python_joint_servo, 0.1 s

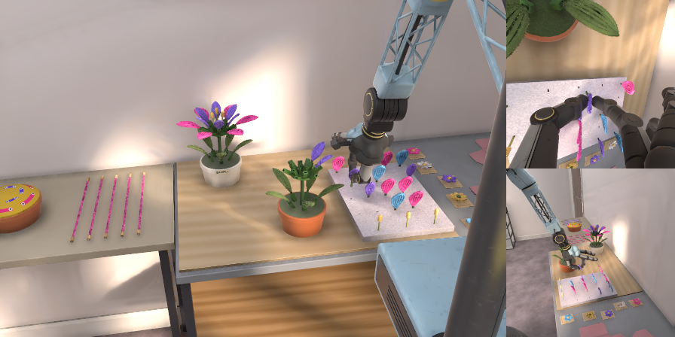R joints -4 44 4 115 5 -3 -2, 751 102 123, 40 9 -91, 91 4 41, 3, tips 0 -15 176, 30 121 160, 0 11 178, -30 119 162. Torso joints 596. Camera -433 467 864, 86 -6 -51, -9 -100 -3
arm.servo_j([-0.073, 0.762, 0.072, 2.006, 0.090, -0.051, -0.031])
arm.gripper.move(0.003)
arm.move_thumb(0.000, -0.015, 0.176)
arm.move_index(0.030, 0.121, 0.160)
arm.move_middle(0.000, 0.011, 0.178)
arm.move_ring(-0.030, 0.119, 0.162)
torso.move(0.596)

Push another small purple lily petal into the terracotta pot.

arm.servo_j([-0.074, 0.728, 0.068, 2.010, 0.091, -0.018, -0.030])
arm.gripper.move(0.002)
arm.move_thumb(0.000, -0.014, 0.176)
arm.move_index(0.030, 0.120, 0.161)
arm.move_middle(0.000, 0.010, 0.178)
arm.move_ring(-0.030, 0.123, 0.159)
